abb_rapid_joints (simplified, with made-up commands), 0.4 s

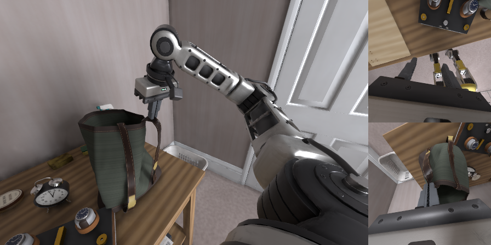R joints 99 64 -64 113 90 -104 -134, 434 -288 1167, 39 1 -92, -2 100 0, 2. L joints 99 45 -78 120 -75 103 -125, 351 152 1085, 0 1 -100, -38 -93 -1, 62. Torso joints 431. Base. Head -48 27. Camera 101 -68 1334, 60 -66 -45, -74 -67 0
T_ROB_R: MoveAbsJ [98.6,63.8,-64.1,112.8,89.6,-104.3,-133.5], v10, fine, tool0;
T_ROB_R: g_MoveTo 2.4;
T_ROB_L: MoveAbsJ [99.2,45.0,-77.6,119.8,-74.6,103.4,-124.9], v10, fine, tool0;
T_ROB_L: g_MoveTo 62.3;
Set_torso [430.9];
Set_base [0.0,0.0,0.0];
Set_head [-48.1,26.9];

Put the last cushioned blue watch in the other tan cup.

T_ROB_R: MoveAbsJ [99.8,58.7,-66.3,110.4,88.9,-102.4,-134.6], v60, fine, tool0;
T_ROB_R: g_MoveTo 5.0;
T_ROB_L: MoveAbsJ [99.3,45.5,-77.4,120.0,-74.4,103.5,-124.7], v50, fine, tool0;
Set_base [0.0,0.0,-3.3];
